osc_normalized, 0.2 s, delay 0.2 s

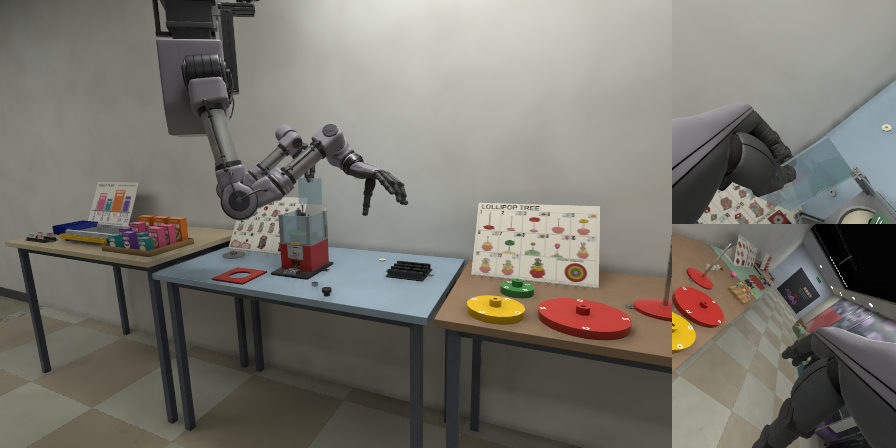R 480 -354 354, 5 -39 -92, 70 -64 30, 96, tips 15 -12 123, 26 105 124, 5 106 125, -16 106 122, -40 102 103. L 395 341 380, 6 5 -100, -71 -70 -8, 0, tips 15 -40 124, 21 -52 126, 5 -53 125, -12 -43 56, -28 -40 51. Base. Camera 109 -1374 524, 22 96 -20, 97 -23 -4

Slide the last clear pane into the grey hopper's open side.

[0.000, 0.000, 0.000, 0.000, 0.000, 0.000, -1.00, 0.000, 0.000, 0.000, 0.000, 0.000, 0.000, 0.000, 0.000, 0.000, 0.000, 0.000, 0.000, 0.000, 0.000, 0.000, -0.001, -0.006, -0.053, 0.005, -0.008, 0.029, 1.00, 0.000, 0.000, 0.000, 0.000, 0.000, 0.000, 0.000, 0.000, 0.000, 0.000, 0.000, 0.000, 0.000, 0.000, 0.000, 0.000, 0.000, 0.000]
